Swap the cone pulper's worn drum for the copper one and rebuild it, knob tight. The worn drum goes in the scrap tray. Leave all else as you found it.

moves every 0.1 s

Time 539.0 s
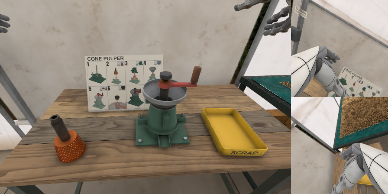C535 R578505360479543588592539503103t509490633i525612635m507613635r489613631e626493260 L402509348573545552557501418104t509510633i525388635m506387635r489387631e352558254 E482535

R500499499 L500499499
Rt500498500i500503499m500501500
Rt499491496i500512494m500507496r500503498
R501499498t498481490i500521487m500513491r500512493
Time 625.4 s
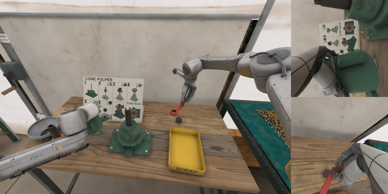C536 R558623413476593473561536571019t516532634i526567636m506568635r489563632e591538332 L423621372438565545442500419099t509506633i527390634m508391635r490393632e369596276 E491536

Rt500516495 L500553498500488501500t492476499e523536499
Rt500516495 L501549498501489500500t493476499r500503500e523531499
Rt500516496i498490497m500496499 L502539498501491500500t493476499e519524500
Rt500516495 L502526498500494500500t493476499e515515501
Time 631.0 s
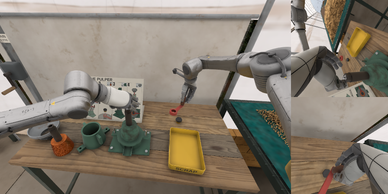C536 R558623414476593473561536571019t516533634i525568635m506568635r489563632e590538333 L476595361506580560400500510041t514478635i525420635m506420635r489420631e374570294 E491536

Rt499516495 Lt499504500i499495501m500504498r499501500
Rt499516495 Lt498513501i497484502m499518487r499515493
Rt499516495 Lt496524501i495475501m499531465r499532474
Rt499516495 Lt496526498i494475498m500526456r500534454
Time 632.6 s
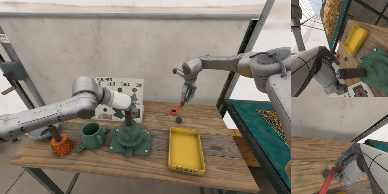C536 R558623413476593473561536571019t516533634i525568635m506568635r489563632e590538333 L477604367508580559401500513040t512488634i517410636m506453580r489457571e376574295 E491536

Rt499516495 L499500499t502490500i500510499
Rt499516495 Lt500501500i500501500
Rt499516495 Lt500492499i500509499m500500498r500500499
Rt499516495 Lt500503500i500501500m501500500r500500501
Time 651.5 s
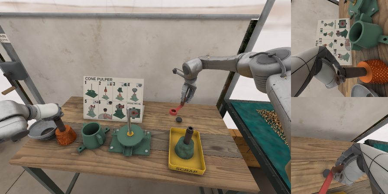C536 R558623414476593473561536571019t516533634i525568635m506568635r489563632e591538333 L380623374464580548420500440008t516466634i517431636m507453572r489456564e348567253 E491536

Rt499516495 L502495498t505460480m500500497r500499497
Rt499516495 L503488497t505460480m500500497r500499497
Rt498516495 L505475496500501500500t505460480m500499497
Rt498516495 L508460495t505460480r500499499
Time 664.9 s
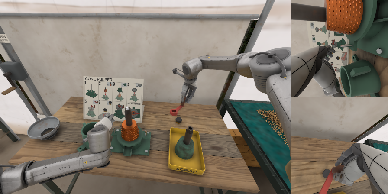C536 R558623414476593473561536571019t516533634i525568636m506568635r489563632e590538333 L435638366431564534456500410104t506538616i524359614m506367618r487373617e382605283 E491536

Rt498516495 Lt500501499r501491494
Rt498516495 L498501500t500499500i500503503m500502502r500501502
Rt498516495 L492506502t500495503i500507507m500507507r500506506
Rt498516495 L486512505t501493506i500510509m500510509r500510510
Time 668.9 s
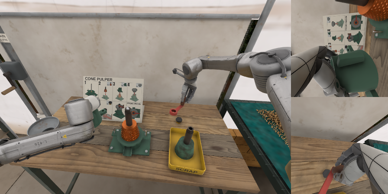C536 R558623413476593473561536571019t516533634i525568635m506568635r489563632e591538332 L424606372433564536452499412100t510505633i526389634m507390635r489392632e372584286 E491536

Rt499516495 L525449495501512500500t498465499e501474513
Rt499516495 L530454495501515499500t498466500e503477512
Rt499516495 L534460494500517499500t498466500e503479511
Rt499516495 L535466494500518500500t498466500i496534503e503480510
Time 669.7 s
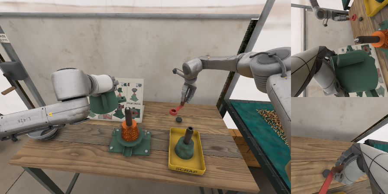C536 R558623413476593473561536571019t516533634i525568636m506568635r489563632e591538332 L451578370457564564417500444100t510505633i525388634m507390635r489392632e374568294 E491536

Rt498516495 L535482495500519499500t497466499
Rt498516495 L535483495500519499500t497466499
Rt498516495 L534486495500519499500t497466499
Rt498515495 L533490495501519499500t497466499
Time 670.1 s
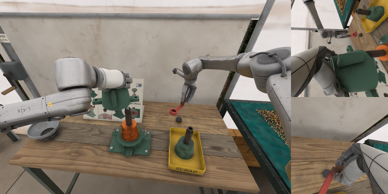C536 R558623413476593473561536571019t516533634i525568636m506568635r489563632e590538332 L467572369476565573405500469100t510505633i525388634m507390635r489392632e376564297 E491536

Rt498515495 L530496496501517499500t497466499
Rt498516495 L521504496500512500500t496466499
Rt498515495 L513509497500507500500t496466499
Rt498515495 L504507498t496466499
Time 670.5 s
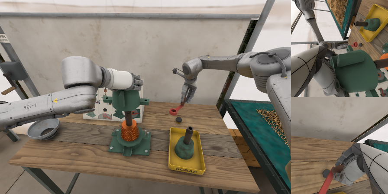C536 R558623413476593473561536571019t516533634i525568636m506568635r489563632e590538332 L477574368490564576401500487100t510505633i525388634m507390635r489392632e379565299 E491536

Rt498515495 L500501498t496466499i497535503m500522500
Rt498515495 L499498497500500499500t496466499
Rt498515495 Lt496466499
Rt498515495 L499500497t496466499m499523500
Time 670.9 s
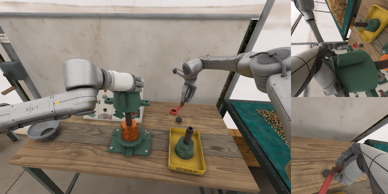C536 R558623413476593473561536571019t516533634i525568636m506568635r489563632e590538332 L477575368491564576401501487100t510505633i526388634m507390635r489392632e379566299 E491536

Rt498515495 L498510498t496466499i497536503
Rt498515495 L498523497501501500500t496466499
Rt498515495 L497535497501501499500t496466499
Rt498515495 L497543497501501499500t495466499
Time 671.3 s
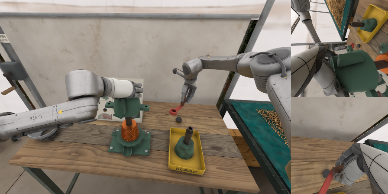C536 R558623413476593473561536571019t516533634i525568636m506568635r489563632e590538332 L477584368492564577401501488100t510505633i526388634m507390635r489392632e378573297 E491536

Rt498515495 L498547497t495466499
Rt498515495 L499546497t495466499
Rt498515495 L500546497t495466499
Rt498515495m500495498 L500545497t495466499i496536502
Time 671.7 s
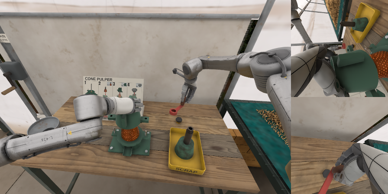C536 R558623413476593473561536571019t516533634i525568636m506568635r489563632e590538332 L476605368492563577401502489100t510505633i526388634m507390635r489392632e379589291 E491536

Rt498515495 L500541497t495466499
Rt498515495i499490497 L499534497t495466499
Rt498515495 L499526497t495466499
Rt498515495 L500520497t495466499
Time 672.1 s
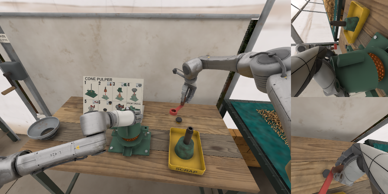C536 R558623413476593473561536571019t516533634i525568636m506568635r489563632e590538332 L476621368492564577401502489100t510505633i525389634m507390635r489392632e380600285 E491536

Rt498515495 L500516498t495466499
Rt498515495 L500516497t494466499
Rt498515495 L499514498t494466499
Rt498515495 L499512497t494466499
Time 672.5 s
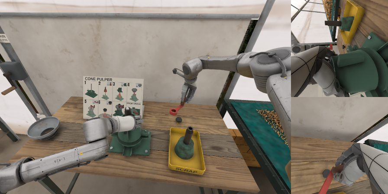C536 R558623413476593473561536571019t516533634i525568636m506568635r489563632e590538332 L476628368492563577401502489100t510505633i525389634m507390635r489392632e381605283 E491536

Rt498515495 L500508497t494466498m500523499
Rt498515495 L500505497t494467498
Rt498515495 L500502498t494467499r501510501
Rt498515495 Lt494467499
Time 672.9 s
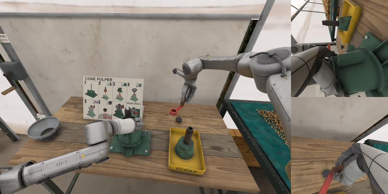C536 R558623413476593473561536571019t516533634i525568636m506568635r489563632e590538332 L476632368492563577401502489100t510505633i525389634m507390635r489392632e382607281 E491536

Rt498515495 Lt493467499
Rt498515495 Lt493467499
Rt498515495 L500497498t493467499
Rt498515495 Lt493467499
Rt498515495 Lt493467499
Rt498515495 Lt493467498
Rt498515495 Lt493467498
Rt498515495 Lt493467498
Rt498515495 Lt493467498
Rt498515495 Lt493467498
Rt498515495 L499499498t492470500i498532503m500520500r501509501
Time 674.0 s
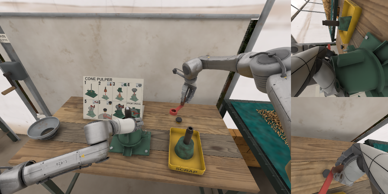C536 R558623413476593473561536571019t516533634i525568636m506568635r489563632e590538332 L477631368492563577401502489099t510505633i525389634m507390635r489392632e382607282 E491536

Rt498515495 Lt496487501i499515503m500510501r501504501
Rt498515495 Lt500499500i499500500m500500501r500499500
Rt498515495 Lt500501500i499500500m500499500
Rt498515495 Li499500500r500499500
Rt498515495 Li500500501m500500499r500499500
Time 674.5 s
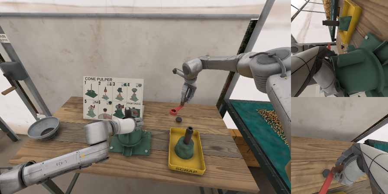C536 R558623414476593473561536571019t516533634i525568636m506568635r489563632e590538333 L476631368492563577401502489104t509508633i525386633m507388636r489391632e382607282 E491536

Rt498515495 Lt500500501i500499500m500499499r500498500
Rt498515496 Lt499504499i500497499m500495497r500495499
Rt498515496 Lt499508497i500498498m500491495r500491496
Rt498515495 Lt499509495i500493495m499489494r500489494
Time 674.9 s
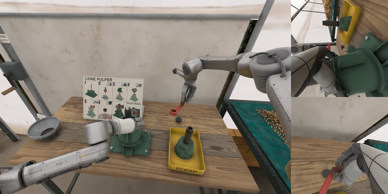C536 R558623414476593473561536571019t516533634i525568636m506568635r489563632e590538333 L477631368492563577401502489104t508513632i525383633m507383632r489385630e382607282 E491536

Rt498515495 Lt499512493i500489491m499489493r500491494
Rt498515495 L499499499t499506496i500492493m500494496r500493496
Rt498515495 Li500497498m500498499
Rt498515495 L501494491t500501500i500501501m500501501
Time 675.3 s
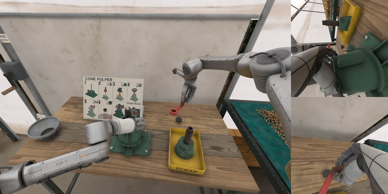C536 R558623414476593473561536571019t516533634i525568636m506568635r489563632e590538333 L476631368492563577401502489104t507522627i525373626m507373626r489376624e382607282 E491536

Rt497515495 L501487481m500502502
Rt497515495 L501479472
Rt497515495 L502472466
Rt497515495 L503466466500498499500
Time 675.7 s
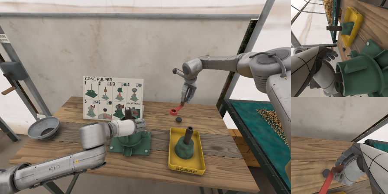C536 R558623414476593473561536571019t516533634i525568636m506568635r489563632e590538333 L477624358492563577401502489104t507523627i525375627m507375628r489375624e379606280 E491536

Rt497515495 L503462470500496497500m500502501r500501501
Rt497515495 L495463479501493494500t501496501i500504503m500505503r500505503
Rt497515495 L483467489501489490500t501493504i500507505m500508505r500508505
Rt497515495 L467480496500486488500t501490505i500510506m500510505r500510506
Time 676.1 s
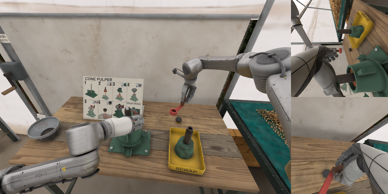C536 R558623414476593473561536571019t516533634i525568636m506568635r489563632e590538333 L475609350490563577403510479104t508519628i525378630m507380631r489379627e378605279 E491536

Rt497515495 L454493498500484487500t501491505i500511506m500511504r500511504
Rt497515495 L446504498501484487500t500497501i500511504m500511502r500511502
Rt497515495 L444509497502485488500t500502499i500511502m500511501r500511501
Rt497515495 L443512497502485488500t500501500i500510500m500510500r500511500
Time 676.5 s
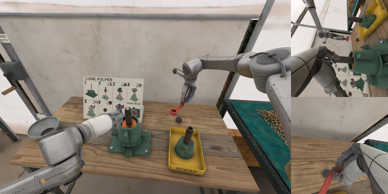C536 R558623414476593473561536571019t516533634i525568636m506568635r489563632e590538333 L455609349486566574413528459103t508513632i525393636m506394635r489393631e370611260 E491536

Rt497515495 L443513498501485488500t500496502i500509500m500510500r500511500
Rt497515495 L444513499501485488500t501491503i500509500m500510500r500511500
Rt497515495 L444512499501484488500t502489502i500510500m500511500r500510500
Rt497515496 L444512498501484488500t502489501i500511500m500511500r500510500
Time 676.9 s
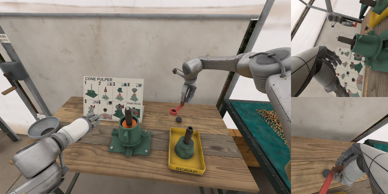C536 R558623414476593473561536571019t516533634i525568636m506568635r489563632e590538333 L431615349483568571430543443083t509505634i525405636m506407635r489407631e366616237 E491536

Rt497515496 L445512498501484488500t502490500i500511500m500511500r500511500
Rt497515495 L444512498501484487500t502491500i500511500m500506500r500505500
Rt497515495 L445512498501484487500t502491500i500505500m500505500r500505500
Rt497515495 L444513498501484488500t502490500i500504500m500504500r500503500
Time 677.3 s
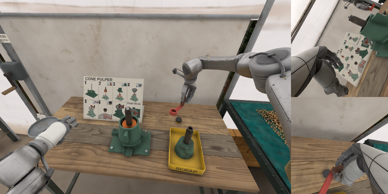C536 R558623414476593473561536571019t516533634i525568636m506568635r489563632e590538333 L411619348481571568450553432061t511494634i525417636m506417635r489416631e369621221 E491536

Rt497515495 L444513498501484488500t502490500i500502500
Rt497515495 L444512498501484488500t502490500
Rt497515495 L444512499501484488500t500498500i500502500m500501500
Rt497515495 L444512499501484488500t501488498i500508498m500504499
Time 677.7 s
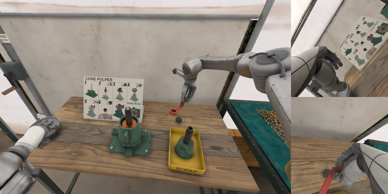C536 R558623414476593473561536571019t516533634i525568636m506568635r489563632e590538333 L388624348480573565476561424046t513482634i525420636m506420635r489419631e374626213 E491536

Rt497515495 L444513499501485488500t500498500i500500499m500499500
Rt497515495 L447517502501485488500t500497500i500499500m500499500
Rt497515495 L451524508500485488500i500496501
Rt497515495 L460531516500486490500
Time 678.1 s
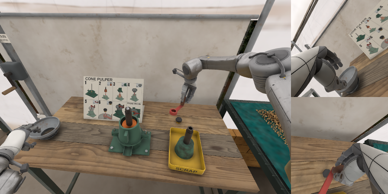C536 R558623414476593473561536571019t516533634i525568636m506568635r489563632e590538333 L363632349481577561507563423041t514478634i525421635m506421635r489419631e379630214 E491536

Rt497515495 L470535523500488491500
Rt497515495 L482533523501491493500
Rt497515495 L491526519501494496500
Rt497515495 L497515511500496498500
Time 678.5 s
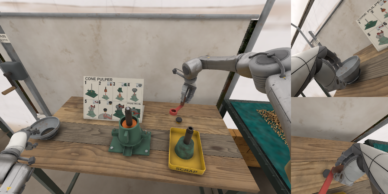C536 R558623414476593473561536571019t516533634i525568636m506568635r489563632e590538333 L354645356481579559522562425041t514478634i525421635m506421635r489419631e388637224 E491536

Rt497515496 L500505504
Rt497515496
Rt497515495
Rt497515495
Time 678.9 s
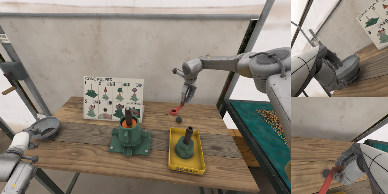C536 R558623414476593473561536571019t516533634i525568636m506568635r489563632e590538333 L354647359481579558525561425041t514478634i525421635m506421635r489419631e390638227 E491536

Rt497515495 L499504503
Rt497515495 L497510507
Rt497515495 L497514511
Rt497515495 L497516512
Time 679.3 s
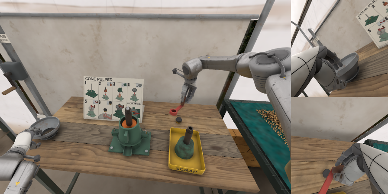C536 R558623414476593473561536571019t516533634i525568636m506568635r489563632e590538333 L353651362481579558525561425041t514478634i525421635m506421635r489419631e391639230 E491536

Rt497515495 L497514510
Rt497515495 L497510507
Rt497515495 L498505503
Rt497515495
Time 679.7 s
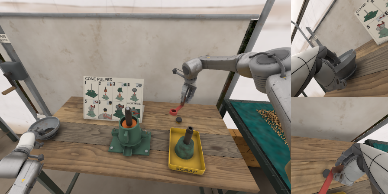C536 R558623414476593473561536571019t516533634i525568636m506568635r489563632e590538333 L351656365481579558525561425041t514478634i525421635m506421635r489419631e393639233 E491536

Rt497515495
Rt497515495 Lt500499500r500501500
Rt497515496 Lt501496500i500504500m500504500r500504500
Rt497515496 Lt501495500r500505500
Rt497515495 Lt501495500i500505500m500504500r500505500
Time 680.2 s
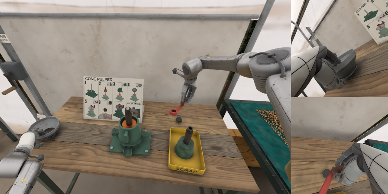C536 R558623414476593473561536571019t516533634i525568636m506568635r489563632e590538333 L351656365481579558525561425034t514474634i525424635m506424635r489423631e393639234 E491536

Rt497515495 Lt501496500i500504500m500504500r500505500
Rt497515495 Lt501496500i500504500m500504500r500505500
Rt497515495 Li500504500m500504500r500505500
Rt497515495 Lt501496500i500504500m500504500r500505500
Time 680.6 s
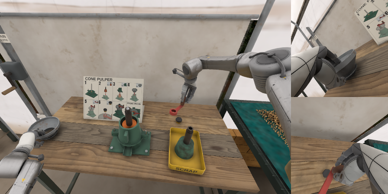C536 R558623414476593473561536571019t516533634i525568636m506568635r489563632e590538333 L351656365481579558525561425025t515470634i525429635m506429635r489430631e393639234 E491536

Rt497515495 Lt501496500i500504500m500504500r500505500
Rt497515495 Li500505500m500504500r500505500
Rt497515495 Lt501496500i500505500m500504500r500505500
Rt497515495 Li500505500m500504500r499505500
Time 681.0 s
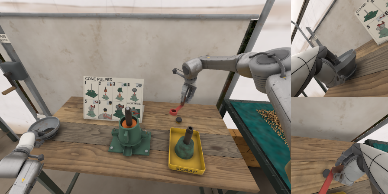C536 R558623414476593473561536571019t516533634i525568636m506568635r489563632e590538333 L351656365481579558525561425014t516465634i525435635m506434635r489436631e393639234 E491536

Rt497515495 Lt501496500i500505500m500504500r499505500
Rt497515495 Lt501496500i500505500m500504500r500500499
Rt497515496 Li500505500m500504500r500500499
Rt497515496 Lt501496500i500505500m500505500
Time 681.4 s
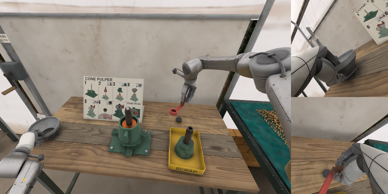C536 R558623414476593473561536571019t516533634i525568636m506568635r489563632e590538333 L351656365481579558525561425005t517461634i525440636m506439635r489436631e393639234 E491536

Rt497515495 Li500500499m500505500
Rt497515495 Lt501497500i500500499m500499500
Rt497515495 Lt501497500
Rt497515495 Lt501497500
Rt497515495 Lt501497500
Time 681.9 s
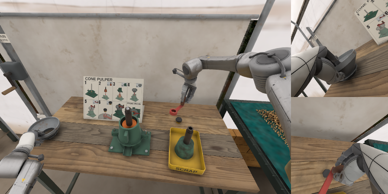C536 R558623414476593473561536571019t516533634i525568636m506568635r489563632e590538333 L351656365481579558525561425001t517457634i525440635m506438635r488436631e393639234 E491536

Rt497515495 Lt500498499i499502499m500501499
Rt497515495 Lt502482493i498511496m500506498r500502499
Rt497515495 Lt504468483i496519491m500511495r500505498
Rt497515495 L501489500t505461477i496523489m499512494r500506498
Rt497515495 L502476499t505462477i497522489
Rt497515496 L510463498501503500500t504463478e479488496
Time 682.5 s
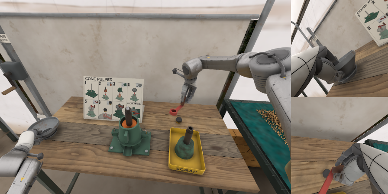C536 R558623414476593473561536571019t516533634i525568636m506568635r489563632e590538333 L352654365481579558525561425000t518453633i522441635m506441634r488438630e391638233 E491536

Rt497515496 L522455496501507500500t504464478i497523488e474484492
Rt497515495 L534454495502510500500t504464478e475484491
Rt497515495 L543459494502512500500t504463478
Rt497515495 L548465494502513499500t504463478i495522489
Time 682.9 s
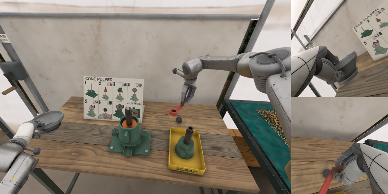C536 R558623414476593473561536571019t516533634i525568636m506568635r489563632e591538333 L364636364488578561516562423000t518454633i525442634m505441634r488438631e381632229 E491536

Rt497515495 L549466495502514499500t504463478r501505498
Rt497515495 L549467495502515499500t504463478i495521489
Rt497515495 L548467494502515500500t504463478
Rt497515495 L549466494503515500500t504463478
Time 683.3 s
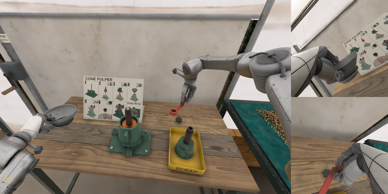C536 R558623414476593473561536571019t516533634i525568636m506568635r489563632e590538333 L385623362501578563501563422000t518454633i525442634m505441634r489438631e374626228 E491536

Rt497515495 L548466494503515499500t504463478
Rt497515495 L549466495502515499500t504463478
Rt497515495 L549466495502515499500t504463478
Rt497515496 L549466495503516499500t503463478
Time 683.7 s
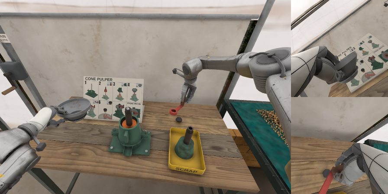C536 R558623414476593473561536571019t516533634i525568636m506568635r489563632e590538333 L405610361514576563486565425000t518454633i525442634m505441634r489438631e367619232 E491536

Rt497515496 L548466495503516499500t503463478
Rt497515495 L548466495502515499500t503463478
Rt497515495 L549466494502515499500t503463478
Rt497515495 L549466495503515499500t503463479
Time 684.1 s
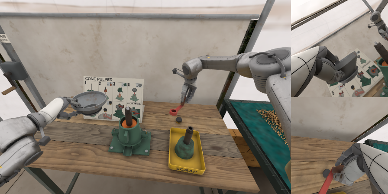C536 R558623414476593473561536571019t516533634i525568636m506568635r489563632e590538333 L426597359527575560471566431000t518454633i525442634m505441634r489438631e362610242 E491536

Rt497515495 L549466495503515499500t503463479
Rt497515495 L549466495502515499500t503463479
Rt497515495 L549467495502515498500t503463479
Rt497515495 L550471495503515498500t503463479
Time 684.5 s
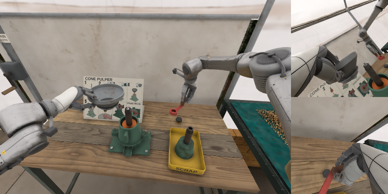C536 R558623414476593473561536571019t516533634i525568636m506568635r489563632e590538333 L444586358538574556459567438000t518454633i525442634m505441634r489438631e361602256 E491536

Rt497515495 L550476495503514499500t503463479
Rt497515495 L540488496502512499500t503463479
Rt497515495 L526501497502508499500t503463479
Rt497515496 L513506497t503463479
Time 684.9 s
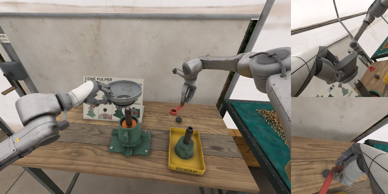C536 R558623414476593473561536571019t516533634i525568636m506568635r489563632e590538333 L463580356548573549449569449000t518454633i525442634m505441634r489438631e365599266 E491536

Rt497515496 Lt503463479
Rt497515495 L500499498501501499500t503463479
Rt497515495 Lt503463479
Rt497515495 Lt503464479
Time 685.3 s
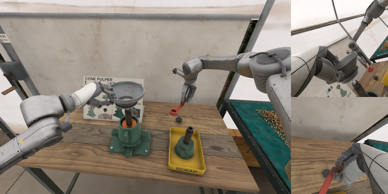C536 R558623414476593473561536571019t516533634i525568636m506568635r489563632e590538333 L464581356549572549448569450000t518454633i525442634m505441634r489438631e366600267 E491536

Rt497515495 Lt503464479
Rt497515495 L500508498501500498500t502464479
Rt497515495 L501521498502500497500t502464479r499506498
Rt497515495 L501535498503500497500t502464479
